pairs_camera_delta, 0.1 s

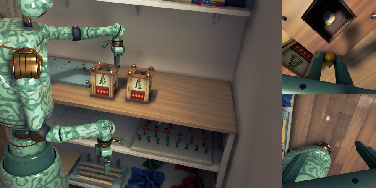R -178 340 1358, -6 88 47, 29 46 -84, 110. L -153 -188 1736, -6 88 47, -33 -46 82, 25. Base. Camera 1625, 6 -88 -47

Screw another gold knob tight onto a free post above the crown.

R: position x=+0 y=+0 z=+0 | L: position x=+0 y=+0 z=+0 rotation rx=-1.7 ry=+23.8 rz=+12.6 grip=-8 | base forward=+0 left=+0 turn_left=+0.0
